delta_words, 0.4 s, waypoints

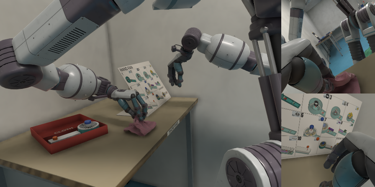R 176 198 1111, 0 100 1, -38 -1 92, 32, tips 22 32 153, 30 84 155, 6 84 154. L -28 297 882, 46 86 -23, -76 51 40, 0, tips 19 -48 154, 30 -65 156, 6 -63 154. Base. Camera 358, -2 21 98, 100 8 0

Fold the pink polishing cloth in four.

R right 0t500500500i500500500m500500500 L left 13 down 8 away 8 tipnear 1 tipright 1t503480493i499514495m501503499 B500500500
